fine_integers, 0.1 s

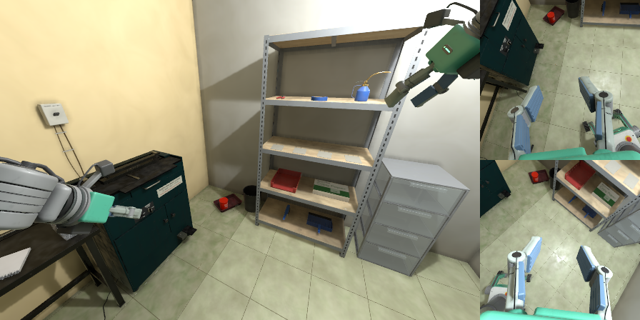R 489 -414 1451, 64 -2 -77, -4 -100 0, 52. L 488 245 1191, 66 -14 -73, -20 -98 0, 52. Base. Head -6 24. Camera 135 -10 1483, 91 -9 -41, -10 -100 0
48904,-41423,145058,29448,-554,10640,5176,48810,24505,119099,28412,-2893,11099,5247,0,0,0,-985,4219

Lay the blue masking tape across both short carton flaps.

48857,-41425,145069,29447,-556,10643,5177,48768,24501,119111,28405,-2892,11102,5246,6698,-317,-36,-976,4222
